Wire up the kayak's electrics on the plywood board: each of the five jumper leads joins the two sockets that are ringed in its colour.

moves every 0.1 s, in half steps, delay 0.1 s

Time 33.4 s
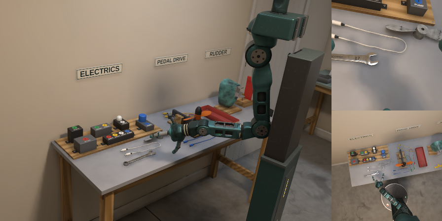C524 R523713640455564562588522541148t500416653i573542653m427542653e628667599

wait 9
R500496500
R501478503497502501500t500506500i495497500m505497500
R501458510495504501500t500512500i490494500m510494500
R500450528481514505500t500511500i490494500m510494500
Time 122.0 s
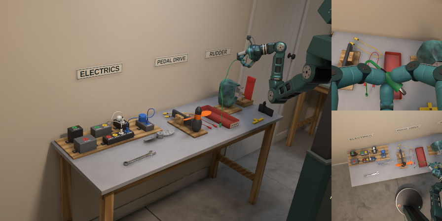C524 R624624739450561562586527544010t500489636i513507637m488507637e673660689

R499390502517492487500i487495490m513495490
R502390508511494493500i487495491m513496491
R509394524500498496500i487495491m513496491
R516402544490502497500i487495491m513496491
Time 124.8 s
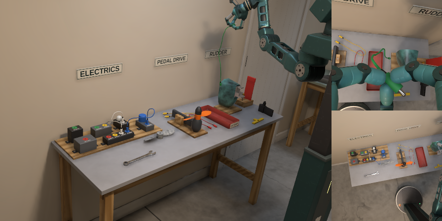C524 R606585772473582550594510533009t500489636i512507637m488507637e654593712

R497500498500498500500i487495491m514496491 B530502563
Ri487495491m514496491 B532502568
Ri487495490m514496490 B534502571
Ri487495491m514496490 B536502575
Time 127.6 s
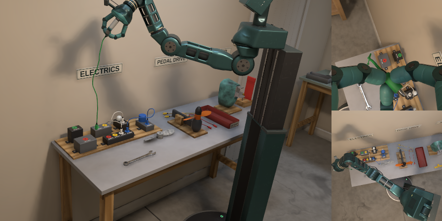C524 R445585627443582495506510599009t500490636i512507637m488507637e518592644

Ri487496491m514497490
Ri486496491m514497490
Ri486496491m514497490
Ri487496491m514497490
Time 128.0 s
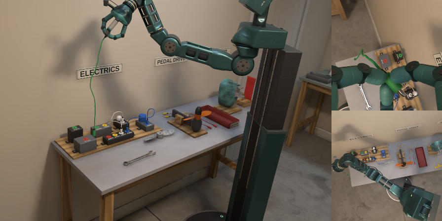C524 R445585626443582495506510599009t500490636i512507637m488507637e518593644

Ri487497491m514497489
Ri486497491m514497489 B500500500
R502500501i487497492m514497490
R505500508501500498500i487497492m514497490
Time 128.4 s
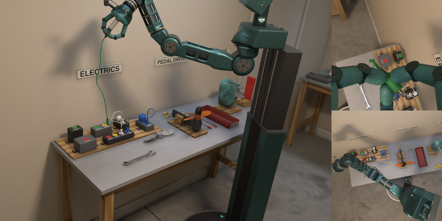C524 R445585626443582495506510599009t500490636i512507637m488507636e518593644

R510502518500500496500i487497491m514497490
R517502526500498496500i486497491m514497490
R524506535499498495500i487497491m514497490
R528516542492498490500i487497492m514497490
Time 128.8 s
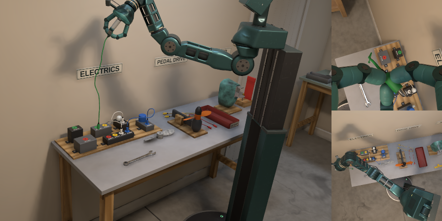C524 R448585630445584495505509599009t500490636i512507637m488507636e518593646

R529526545486498492500i487497492m514497490
R528542547486496501500i487497492m514497490
R527562544488496509500i487497492m514497490
R525582536495496516500i487497492m514497490
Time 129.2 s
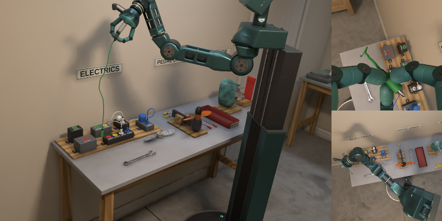C524 R454593640447584486503518598009t500490636i512507637m488507636e518601656

R519594523502498515500i486497492m514497490
R510602511507498509500i486497492m514497490
R505602503i486497492m514497490
R500602500500498496500i486497491m514497490
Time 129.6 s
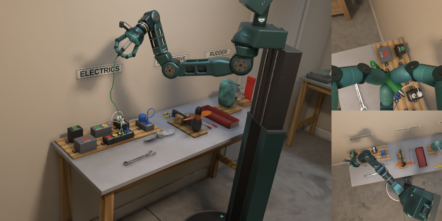C524 R457613644440579486500517599009t500490636i512507637m488507636e522626661

R499604502499498490500i486497491m514497490
R502604504497500489500i486497491m514497490
R510600506495502492500i487497492m514497490
R525594513492502498500i487497492m514497490
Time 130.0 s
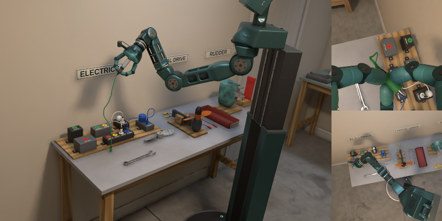C524 R458638645445582485501519598009t500490636i512507637m488507636e530645660

R542592520493502500500i486497491m514497490
R552586526493504503500i486497491m514497490
R556582526492506502500i486497491m514497490
R559580526490508501500i486497491m514497490
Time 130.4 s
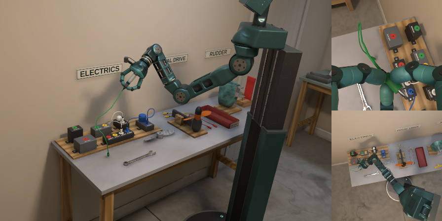C524 R467655649443580482503524597009t500490636i512507637m488507636e540659661

R562580525490510501500i486498492m514497490
R565578524488510500500i486498491m514497490
R568576522487512499500i486497491m514497490
R572572520488514497500i486498491m514497490
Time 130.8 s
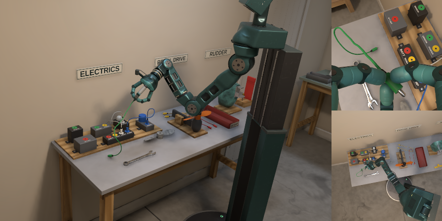C524 R480672655441578479509532594009t500490636i512507637m488507636e558674661

R573570518488516497500i486498492m514497490
R574568516486518496500i486498492m514497490
R575568514484520495500i486498492m514497490
R577568515483522493500i486498491m514497490
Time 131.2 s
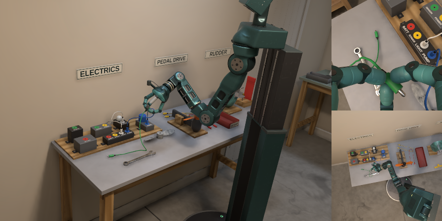C524 R498689659440577479524542587009t500490636i512507637m488507636e582686653

R577568515482524492500i486498491m514497490
R575566514482526492500i486498492m514497490
R575566514483528490500i486498492m514497490
R575564514481530489500i486498492m514497490
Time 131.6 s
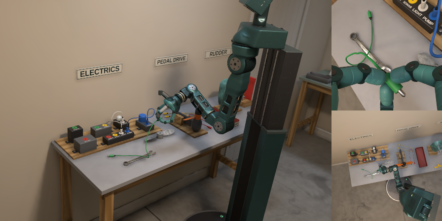C524 R513701662440578479540551576009t500490636i512507637m488507636e596689645

R571566514480530486500i486498492m514497490
R565572513479530485500i486498492m514497490
R557578513477530484500i486498492m514497490
R543586509476526481500i486498492m514497490
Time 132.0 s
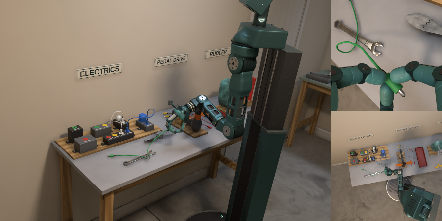C524 R528716665443580480560557556009t500490636i512507637m488507636e606690633

R531588507478520482500i486498492m514497490
R516578505483514485500i486498491m514497490
R505562503489508491500i486498491m514497490
R502546501i486498492m514497490
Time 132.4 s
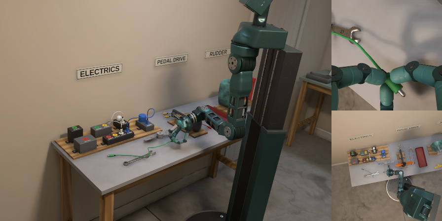C524 R534734666450583475573556539009t500490636i512507637m488507636e607689630

R502534501i486498492m514497490
R500524500i486498492m514497490
R500518500i486498492m514497490
R500514500501500498500i486498492m514497490
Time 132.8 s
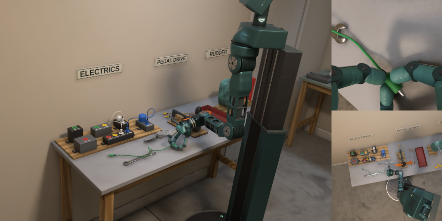C524 R534741666450583474574556538009t500490636i512507637m488507637e606690631

R500510500t500502499i491498495m510498494
Rt500501500i498500499m502499499
Rt500499500i501500500m499500500
Rt500498500i501501500m499501500
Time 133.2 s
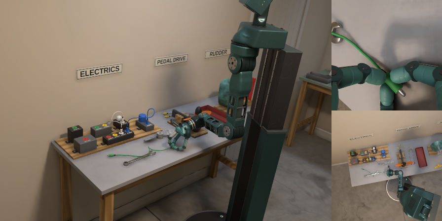C524 R534743666451583475574556538010t500490636i513507637m487507637e606690631

Rt500497500i502501500m498501500
Rt500497500i502501500m498501500
Rt500492500i505503499m495503499
Ri503502499m497502499
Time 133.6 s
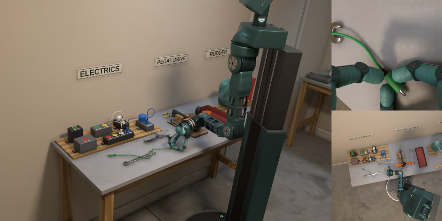C524 R534743666451583475574556538015t500486636i515509637m485509637e606690631

hold
hold
hold
hold
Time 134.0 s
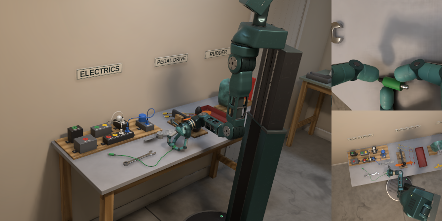C524 R534743666450583475574556538023t500480636i517510636m483510636e606690631

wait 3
R500496500
R500490500
R500480500
R500470500
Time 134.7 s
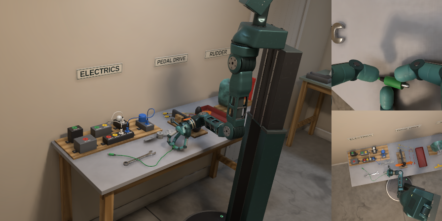C524 R534741666451583475574556538023t500480636i517510636m483510636e606690631

R500460500
R500458500
R500474500
hold
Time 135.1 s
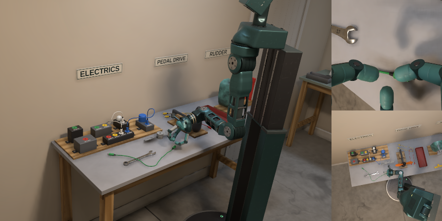C524 R534733666450583475574555538023t500480636i517510636m483510636e607689630

hold
R495480492503496502500
R490460482511490504500
R484458467528476507500
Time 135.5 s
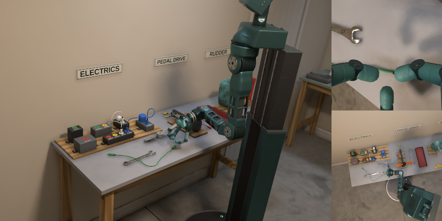C524 R533730665450583475573555541024t500480636i517510636m483510636e607689630

R481464458541462510500
R481470454547456511500
R481476454546456513500
R484480453546454513500
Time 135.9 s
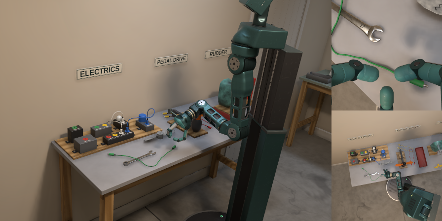C524 R529722655449585489550540577024t500480636i517510636m483510636e612689628

R485482454546454513500
R488484453545454515500
R490484454542454516500
R492484455542454516500
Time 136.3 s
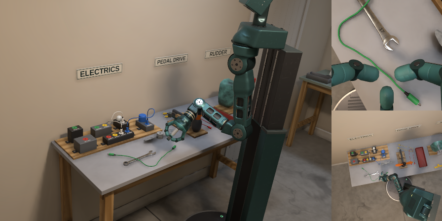C524 R526718646442581499516513598024t500480636i517510636m483510636e617688629

R492486458542452516500
R495488457541452517500
R495488457541452517500
R497488459541452517500
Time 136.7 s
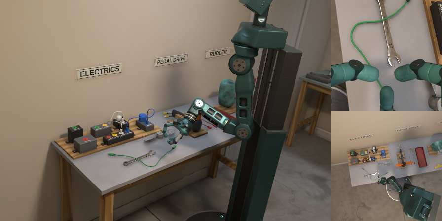C524 R525716638433574501485486598024t500480636i517510636m483510636e620688631

R498488460541450517500
R501488459539448516500
R501488459539450516500
R501490459539450516500
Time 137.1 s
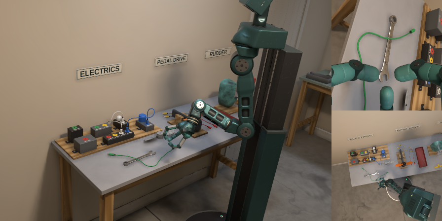C524 R524713629424565495455454577024t500480636i517510636m483510636e622688635

R501490459536450517500
R503488460536448517500
R505488461538448518500
R505488461537450520500
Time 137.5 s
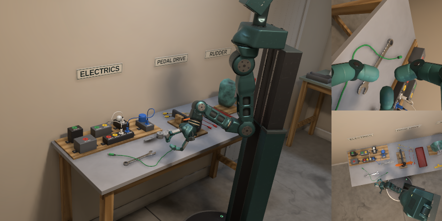C524 R525710619420558483441430540024t500480636i517510636m483510636e622688639

R506490459537450520500
R508490458536448521500
R510488459536448521500
R512488460536450521500
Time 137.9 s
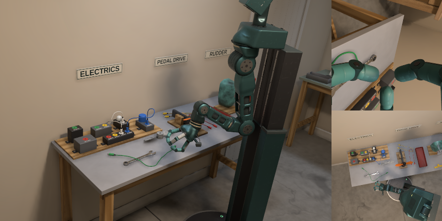C524 R526708610421552467446416495024t500480636i517510636m483510636e622688643

R510488459536450521500
R512488460537450520500
R512488460537450520500
R516488458537448520500
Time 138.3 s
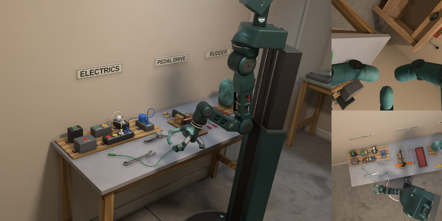C524 R529705600430552451473417451024t500480636i517510636m483510636e619688647

R516488458537450520500
R518486457537450520500
R521486457537450520500
R524486456537450520500
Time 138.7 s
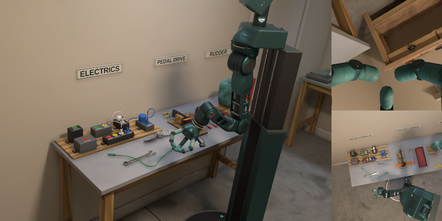C524 R533702592440556443504431428024t500480636i517510636m483510636e615688648

R525486454537450520500
R528486454539452521500
R530486453539452521500
R534484450537452520500
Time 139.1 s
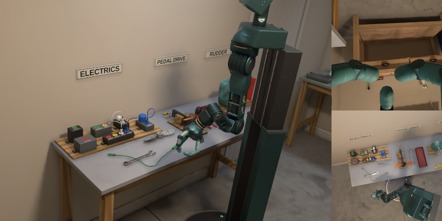C524 R539700582453565441541457420024t500480636i517510636m483510636e609689646

R540484449537452520500
R545482448536452521500
R548482447533452519500
R546484453526460515500
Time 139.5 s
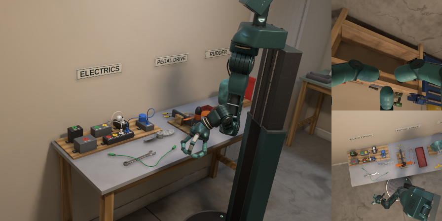C524 R550696570464576446576490435024t500480636i517510636m483510636e603690639

R540486463519470511500
R524492479510484506500
R507498492503494502500
hold
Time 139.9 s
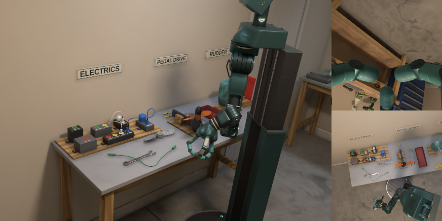C524 R556694565467579448584500446024t500480636i517510636m483510636e602690635

R499500502
hold
B502500495
B504500485
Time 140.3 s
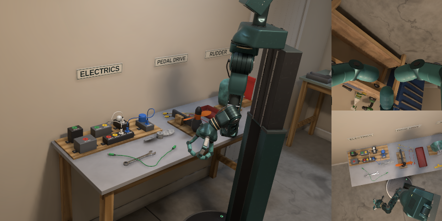C524 R555694565467579448584500446024t500480636i517510636m483510636e602690635

B508500473
R496500502 B511500463
B514499453
B516499444
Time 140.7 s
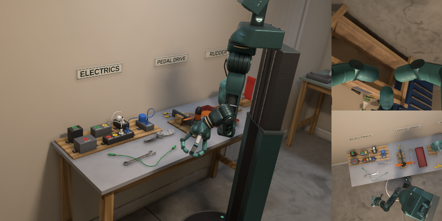C524 R543694572462579452578500438024t500480636i517510636m483510636e596690637

B518499438
R499500502 B520499433
B522498426
B523498422
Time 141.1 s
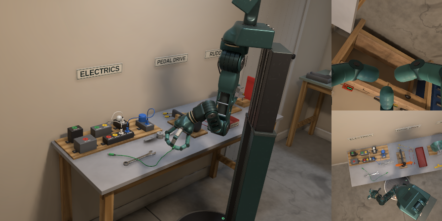C524 R522694588453579460564500423024t500480636i517510636m483510636e587690641

B524498421
B524498421
B524498421
B523498423
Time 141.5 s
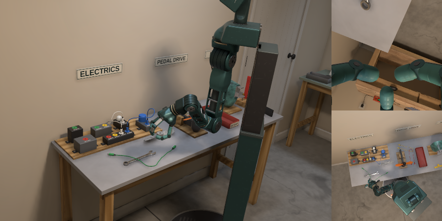C524 R503694609446579471547500412024t500480636i517510636m483510636e580690646

B522498427
B520498433
B518499440
B516499446
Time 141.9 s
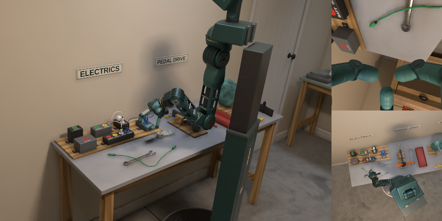C524 R489694637440579485524500403024t500480636i517510636m483510636e571690656

B514499454
R501500498 B511499463
B508499474
B504499485
